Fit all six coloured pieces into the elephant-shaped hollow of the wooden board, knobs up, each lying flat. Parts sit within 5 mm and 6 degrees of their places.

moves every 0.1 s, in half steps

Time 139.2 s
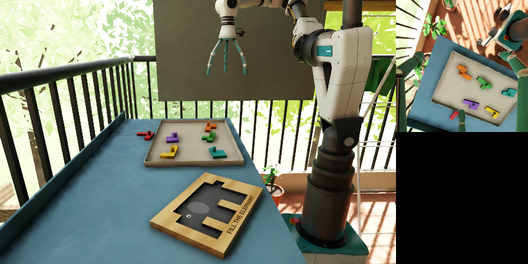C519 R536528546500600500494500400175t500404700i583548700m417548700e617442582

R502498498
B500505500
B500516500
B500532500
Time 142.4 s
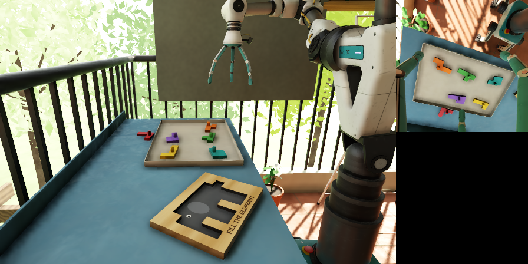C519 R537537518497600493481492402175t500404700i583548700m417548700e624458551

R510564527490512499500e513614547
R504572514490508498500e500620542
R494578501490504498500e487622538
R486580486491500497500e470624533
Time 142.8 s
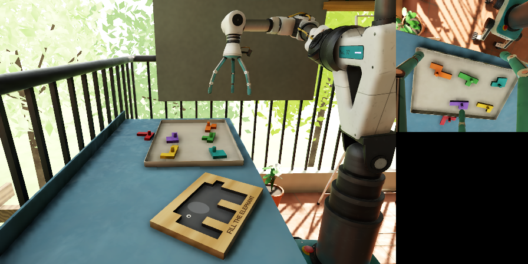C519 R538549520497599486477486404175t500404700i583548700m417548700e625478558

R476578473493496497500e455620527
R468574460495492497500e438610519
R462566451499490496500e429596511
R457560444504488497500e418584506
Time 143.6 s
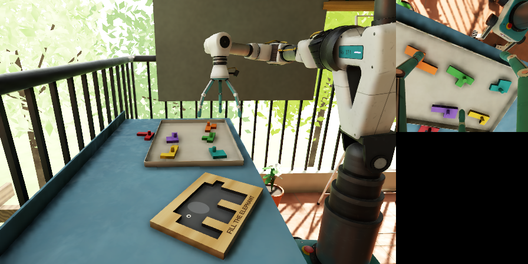C519 R525569505502599488489488401175t500404700i583548700m417548700e600508561

R458516452514484502500e421518483
R463510457515486504500e429508482
R468506464513488504500e443502484
R476502471512490502500e452496487
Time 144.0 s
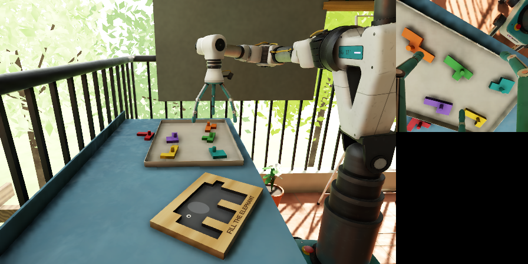C519 R518571499501600496498496400175t500404700i583548700m417548700e587510558

R481500479510492502500
R488498486
hold
hold
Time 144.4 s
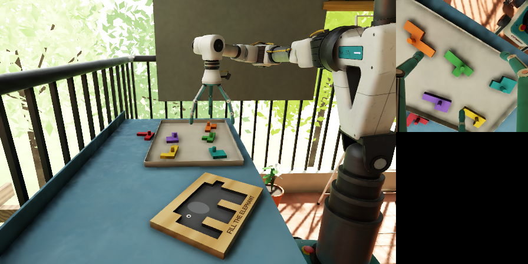C519 R516572497500600500501500400175t500404700i583548700m417548700e581510556

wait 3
R501496496
R503494493
hold
hold
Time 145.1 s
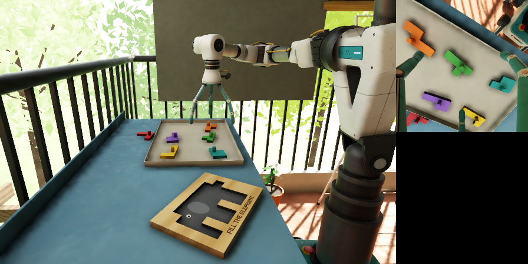C519 R516571496500600500500500400175t500404700i583548700m417548700e581510556

hold
hold
R502500498t500505500i495497500m505497500
R502504498t500511500i491495500m509495500
R502508500t500512500i490494500m510494500
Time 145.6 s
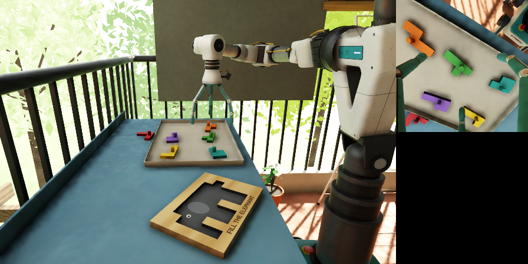C519 R516572496500600500501500400161t500413700i575543700m425544700e581510556

R502510500t500511500i491495500m509495500
R502514500t500511500i490495500m510495500
R502516498t500511500i491495500m509495500
R502518498t500511500i491494500m509494500
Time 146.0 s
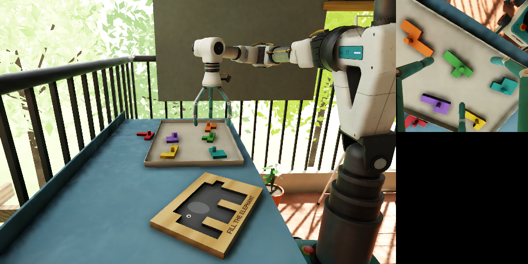C519 R516574497500600500500500400132t500428700i563537700m437537700e581510556

R502518498t500511500i491494500m509494500
R502518498t500511500i490494500m510494500
R502516498500498500500t500511500i490495500m510495500
R502514498t500511500i490495500m510495500
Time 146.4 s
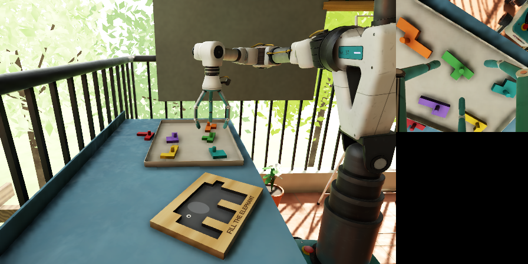C519 R516578496500600500501500400103t500443700i550529700m450529700e581511556

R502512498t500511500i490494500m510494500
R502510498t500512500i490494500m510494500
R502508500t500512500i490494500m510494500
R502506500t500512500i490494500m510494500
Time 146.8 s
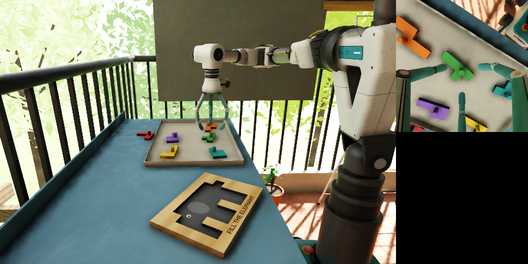C519 R516580497500600500501500400072t500459700i538522700m462522700e582512556

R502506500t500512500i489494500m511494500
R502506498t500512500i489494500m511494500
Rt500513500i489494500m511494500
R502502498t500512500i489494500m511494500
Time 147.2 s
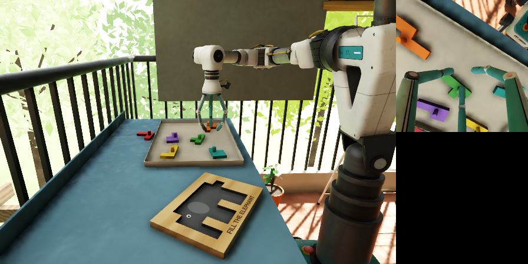C519 R516581497500600500501500400039t500476700i523514700m477514700e582512556

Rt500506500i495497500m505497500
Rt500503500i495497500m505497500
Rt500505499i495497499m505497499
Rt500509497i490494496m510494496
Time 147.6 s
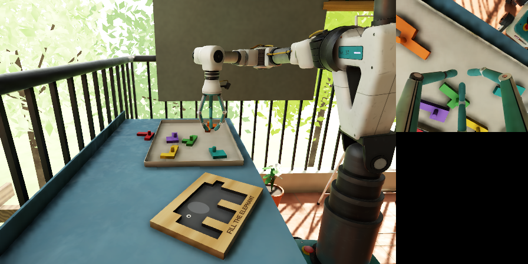C519 R516581497500600500501500400022t500484699i516509699m484509699e582512556

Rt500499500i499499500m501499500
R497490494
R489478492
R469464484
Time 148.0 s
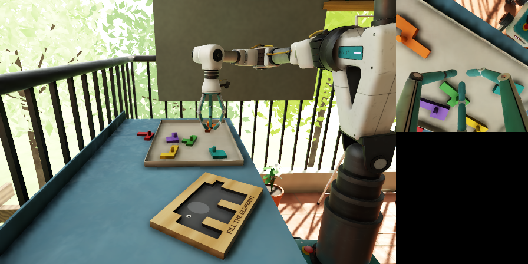C519 R515580496500600500501500400024t500481700i516509700m484509700e581512556

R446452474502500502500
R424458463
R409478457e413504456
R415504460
